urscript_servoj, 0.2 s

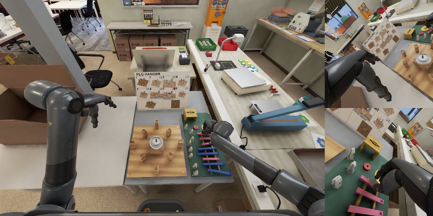R joints 8 48 -41 95 11 -45 55, 546 -290 53, 0 -1 -100, 100 -6 0, 15, tips 17 31 124, 25 62 124, 6 62 125, -13 40 66. L joints 6 20 3 140 30 -106 2, 459 253 342, -1 1 -100, -94 34 1, 96, tips 17 13 122, 29 -106 123, 6 -107 125, -18 -107 121. Torso joints 750. Base. Head 0 49. Camera 129 0 759, 66 0 -75, 0 -100 0
servoj([0.1431, 0.8449, -0.7220, 1.6619, 0.1986, -0.7907, 0.9685]) # right
rq_move(216) # right
set_thumb([0.017, 0.031, 0.124]) # right
set_index([0.025, 0.062, 0.124]) # right
set_middle([0.006, 0.062, 0.125]) # right
set_ring([-0.013, 0.040, 0.066]) # right
servoj([0.0967, 0.3442, 0.0584, 2.4442, 0.5322, -1.8491, 0.0372]) # left
rq_move(0) # left
set_thumb([0.017, 0.013, 0.122]) # left
set_index([0.029, -0.106, 0.123]) # left
set_middle([0.006, -0.107, 0.125]) # left
set_ring([-0.018, -0.107, 0.121]) # left
set_torso([0.750])
set_base([0.000, 0.000, 0.0000])
set_head([-0.0015, 0.8484])

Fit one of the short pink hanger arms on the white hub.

servoj([0.1416, 0.8332, -0.7248, 1.6474, 0.1849, -0.7816, 0.9719]) # right
set_thumb([0.017, 0.031, 0.123]) # right
set_index([0.025, 0.063, 0.124]) # right
set_base([0.000, 0.000, 0.0004])
